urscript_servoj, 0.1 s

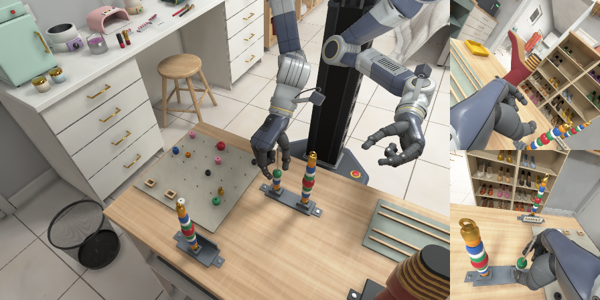R joints -49 32 24 83 -29 -73 55, 560 43 97, 16 34 -93, 91 -42 0, 20, tips 15 23 125, 15 71 126, 6 43 74, -10 40 66, -21 40 59. L joints 90 -35 -42 118 57 -54 0, 473 235 174, 78 -60 -18, -61 -79 0, 21, tips 16 -21 125, 15 -72 125, 7 -44 74, -10 -40 66, -22 -39 60. Torso joints 556. Base. Camera 992 237 652, -55 -45 -71, -55 83 -9
servoj([-0.8586, 0.5588, 0.4148, 1.4522, -0.4986, -1.2717, 0.9592]) # right
rq_move(202) # right
set_thumb([0.015, 0.023, 0.125]) # right
set_index([0.015, 0.071, 0.126]) # right
set_middle([0.006, 0.043, 0.074]) # right
set_ring([-0.010, 0.040, 0.066]) # right
set_little([-0.021, 0.040, 0.059]) # right
servoj([1.5630, -0.6156, -0.7308, 2.0526, 1.0016, -0.9362, -0.0039]) # left
rq_move(198) # left
set_thumb([0.016, -0.021, 0.125]) # left
set_index([0.015, -0.072, 0.125]) # left
set_middle([0.007, -0.044, 0.074]) # left
set_ring([-0.010, -0.040, 0.066]) # left
set_little([-0.022, -0.039, 0.060]) # left
set_torso([0.556])
set_base([0.000, 0.000, 0.0000])

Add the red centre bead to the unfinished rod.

servoj([-0.8548, 0.5407, 0.4186, 1.4964, -0.4841, -1.2929, 0.9381]) # right
servoj([1.5629, -0.6162, -0.7309, 2.0537, 0.9998, -0.9367, -0.0023]) # left
set_index([0.015, -0.071, 0.125]) # left
set_middle([0.007, -0.044, 0.073]) # left
set_little([-0.021, -0.039, 0.060]) # left
set_base([0.000, 0.000, 0.0002])
